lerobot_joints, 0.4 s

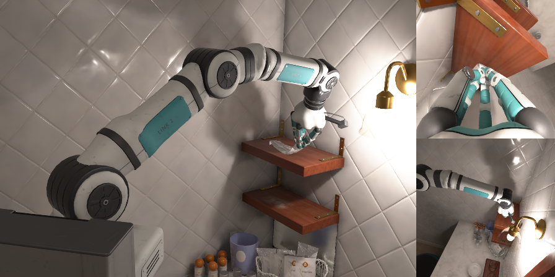R joints 36 51 50 27 64 -158, 746 -368 1353, 45 18 -87, -39 92 -2, 5, tips 0 -10 147, 7 -3 150, 9 7 152, -7 8 152, -14 -1 152. Torso joints 957. Camera -664 -382 1750, 94 21 -27, 22 -98 1
{"j1.pos": 35.9, "j2.pos": 51.1, "j3.pos": 50.3, "j4.pos": 27.0, "j5.pos": 64.5, "j6.pos": -157.8, "grip.pos": 3, "thumb_x.pos": 0.0, "thumb_y.pos": -9.8, "thumb_z.pos": 147.1, "index_x.pos": 7.2, "index_y.pos": -3.1, "index_z.pos": 150.4, "middle_x.pos": 9.2, "middle_y.pos": 7.0, "middle_z.pos": 151.9, "ring_x.pos": -7.5, "ring_y.pos": 7.8, "ring_z.pos": 151.8, "little_x.pos": -13.6, "little_y.pos": -1.2, "little_z.pos": 151.9, "t1.pos": 956.8}

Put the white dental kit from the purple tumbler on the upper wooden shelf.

{"j1.pos": 36.3, "j2.pos": 55.4, "j3.pos": 45.7, "j4.pos": 26.0, "j5.pos": 64.9, "j6.pos": -157.4, "grip.pos": 8, "thumb_x.pos": 0.0, "thumb_y.pos": 5.5, "thumb_z.pos": 137.9, "index_x.pos": -17.4, "index_y.pos": 5.6, "index_z.pos": 134.5, "middle_x.pos": -11.2, "middle_y.pos": -14.8, "middle_z.pos": 134.8, "ring_x.pos": 10.5, "ring_y.pos": -15.2, "ring_z.pos": 134.9, "little_x.pos": 16.2, "little_y.pos": 4.6, "little_z.pos": 134.1, "t1.pos": 956.8}
